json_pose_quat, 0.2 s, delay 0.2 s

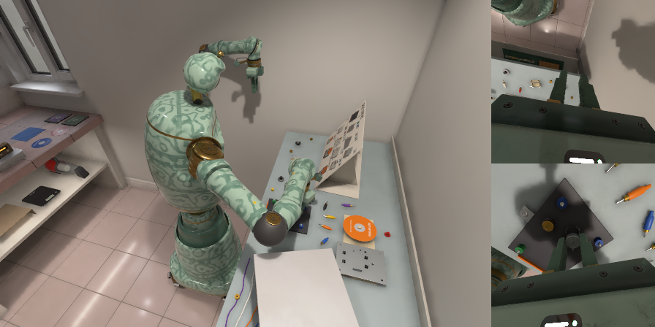R 405 -296 53, 0 0 -100, 49 -87 0, 23. L 391 312 310, 1 0 -100, 50 86 1, 21. Base. Camera 97 -931 857, 13 76 -63, 98 -22 -5
{"right": {"position": [0.405, -0.296, 0.053], "rotation": [0.001, 0.967, 0.255, -0.002], "gripper": 0.023}, "left": {"position": [0.391, 0.312, 0.310], "rotation": [0.004, 0.260, 0.965, 0.003], "gripper": 0.021}, "base": [0.000, 0.000, 0.000]}

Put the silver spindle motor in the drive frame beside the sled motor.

{"right": {"position": [0.406, -0.295, 0.037], "rotation": [-0.002, 0.967, 0.256, 0.002], "gripper": 0.015}}
